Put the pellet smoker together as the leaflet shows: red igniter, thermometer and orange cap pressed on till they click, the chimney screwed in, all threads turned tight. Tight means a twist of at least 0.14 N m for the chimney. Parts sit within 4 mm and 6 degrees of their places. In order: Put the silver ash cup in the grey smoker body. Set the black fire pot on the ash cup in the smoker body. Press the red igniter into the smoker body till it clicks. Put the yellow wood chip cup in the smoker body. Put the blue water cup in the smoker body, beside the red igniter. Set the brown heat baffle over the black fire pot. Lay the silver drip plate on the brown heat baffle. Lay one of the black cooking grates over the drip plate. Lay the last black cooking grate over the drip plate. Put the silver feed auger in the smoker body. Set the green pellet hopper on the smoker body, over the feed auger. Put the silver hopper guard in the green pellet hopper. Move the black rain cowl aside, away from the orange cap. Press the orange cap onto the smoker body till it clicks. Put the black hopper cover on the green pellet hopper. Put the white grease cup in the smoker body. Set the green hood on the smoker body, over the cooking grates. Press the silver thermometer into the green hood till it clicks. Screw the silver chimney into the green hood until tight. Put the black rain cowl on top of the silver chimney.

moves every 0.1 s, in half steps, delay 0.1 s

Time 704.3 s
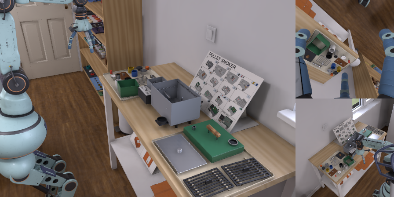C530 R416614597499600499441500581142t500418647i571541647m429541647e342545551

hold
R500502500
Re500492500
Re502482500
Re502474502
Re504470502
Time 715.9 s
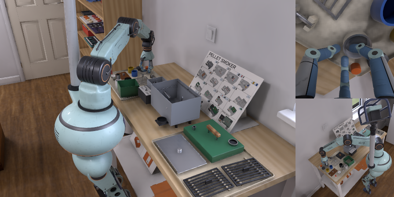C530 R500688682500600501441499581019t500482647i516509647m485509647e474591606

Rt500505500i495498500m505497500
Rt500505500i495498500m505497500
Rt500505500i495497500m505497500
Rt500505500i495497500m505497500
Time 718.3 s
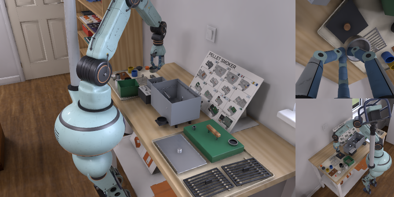C530 R518658623500600501431499572000t500494645i506506646m495498643e478542566

R535470391498492500500
R535470391498492500500i482485485
R533470393498494500500
R533470393498494500500
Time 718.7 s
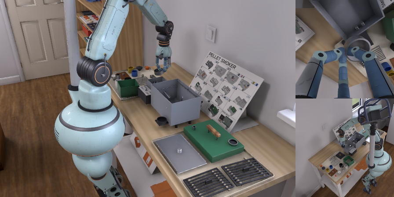C530 R524653602500600502427499569000t500494645i506506646m495498643e477536554

R535468391498492500500
R535468391498492500500
R535468391498492500500
R535472391498492498500
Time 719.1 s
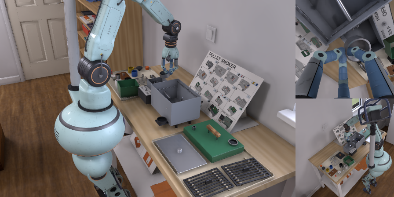C530 R531646579500600502424499565000t500494645i506506646m495497643e474530542

R537480391498494498500
R535494393496494501500
R531528406496494501500
R525564431498494500500
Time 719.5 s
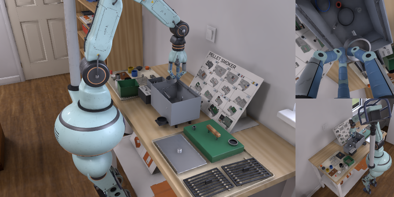C530 R539644555500600501421499561000t500494645i506506646m494498643e472528533

R516582463
R506584487498498498500
R502564500498498498500
R500542500
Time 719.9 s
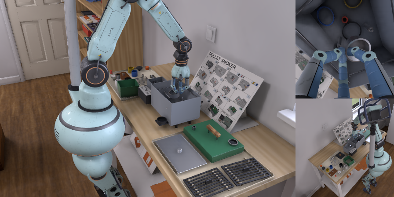C530 R541662549500600501419499558000t500494645i505506646m494497643e484534534

R500520500
hold
hold
R498504490
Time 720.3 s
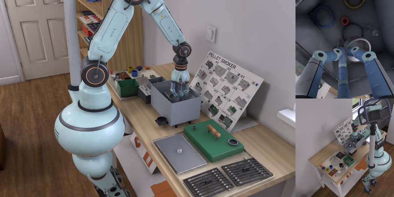C530 R541664548500600500419500558000t500494645i505506646m494497643e486535534

R499510482498500502500
R502524486
R501536496
R502544500
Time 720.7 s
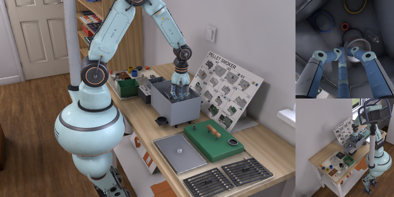C530 R541669546499600500419499558000t500493646i505506646m494497643e490537534

R502544500
R506540501
R506536501i484485486
R506522501i484484486
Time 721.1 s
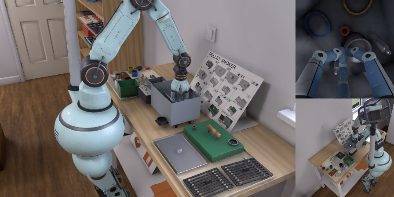C530 R541677546499600500419499558000t500493646i504506646m493499644e495540535

R502510500i485484486m521493487
R500506500
R498506498i485485487
R500506498i486485487
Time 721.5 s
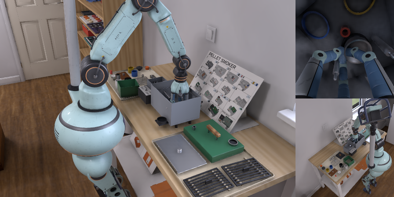C530 R541679546499600500418500558000t500492646i504505645m493498644e497542536

R502508498
R504508499i486485488m522494486
R506508499
Ri487485488
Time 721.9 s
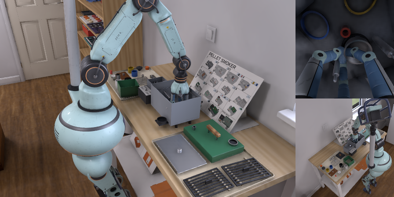C530 R541680546499600500418500558000t500492646i504505645m493498644e497542536

Rm522493486
hold
R504504497
R504502497
R504494497
R504482497m522493485
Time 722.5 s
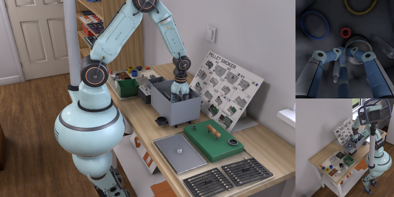C530 R541680546499600500418500558000t500492646i504505645m493499644e498543536

R504474497i488484489
R504472499
R504480499i487484488
hold
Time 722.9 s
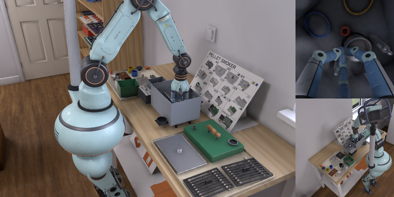C530 R541676546499600500419500558000t500492646i505505646m493499644e494540535

hold
hold
R509504503m523492485
R511510504
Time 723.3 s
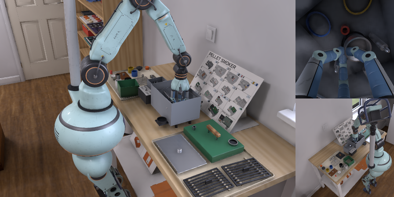C530 R541675546499600500419499558000t500492646i505505646m493499644e494540535

R511514504
R511516502502500498500
R508512501
R506508499500502500500m519493488
